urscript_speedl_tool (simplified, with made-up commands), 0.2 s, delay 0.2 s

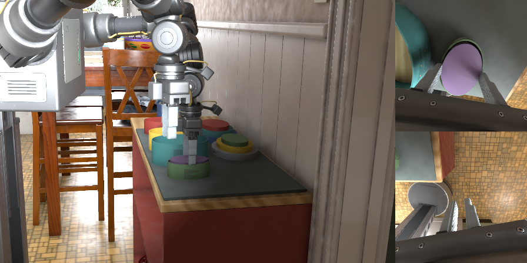R -57 245 1005, 0 100 0, 44 0 -90, 15. L -15 383 1285, -1 100 0, 21 0 -98, 73. Base. Camera 451, 1 23 97, 100 -2 0

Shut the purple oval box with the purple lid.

right: speedl(in_tool([0.000, 0.000, 0.000, 0.00, 0.00, 0.00]), a=5)
right: rq_move(219)
left: speedl(in_tool([0.001, 0.001, 0.002, 0.00, 0.00, 0.00]), a=5)
left: rq_move(63)
set_base([0.000, 0.000, 0.00])
